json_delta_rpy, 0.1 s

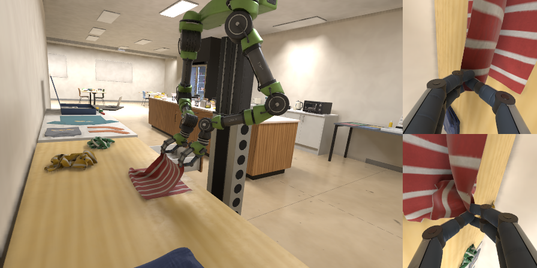R 279 -100 929, 79 -16 -60, 62 19 76, 0, tips 0 -2 142, 12 6 145, -12 4 145. L 286 132 930, 78 -1 -62, -62 0 -78, 0, tips 0 1 143, 12 -1 145, -12 -6 148. Base. Camera 784 1032 1309, -54 -81 -21, -84 54 7

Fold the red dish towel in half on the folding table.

{"right": {"position": {"x": 1.0, "y": -5.0, "z": 0.0}, "rotation": {"roll": 1.6, "pitch": 0.2, "yaw": 0.1}}}
